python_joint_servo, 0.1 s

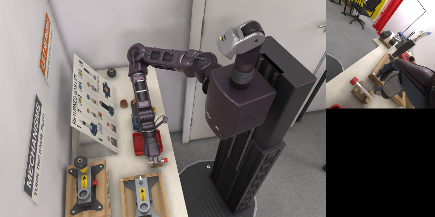R joints 68 58 -105 130 60 -36 -3, 322 -79 85, 0 1 -100, 18 98 1, 20, tips 13 24 104, 20 57 105, 5 56 105, -8 34 55, -18 33 50. Torso joints 680. Base. Camera 541 494 1190, -25 -57 -78, -91 42 -1
arm.servo_j([1.192, 1.015, -1.836, 2.261, 1.048, -0.620, -0.045])
arm.gripper.move(0.020)
arm.move_thumb(0.013, 0.024, 0.104)
arm.move_index(0.020, 0.057, 0.105)
arm.move_middle(0.005, 0.056, 0.105)
arm.move_ring(-0.008, 0.034, 0.055)
arm.move_little(-0.018, 0.033, 0.050)
torso.move(0.680)
base.move(0.000, 0.000, 0.000)

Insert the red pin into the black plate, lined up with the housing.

arm.servo_j([1.113, 1.039, -1.821, 2.256, 0.929, -0.604, 0.041])
arm.gripper.move(0.025)
arm.move_thumb(0.013, 0.021, 0.104)
arm.move_index(0.020, 0.058, 0.106)
arm.move_middle(0.005, 0.059, 0.105)
arm.move_ring(-0.008, 0.033, 0.055)
arm.move_little(-0.017, 0.033, 0.050)
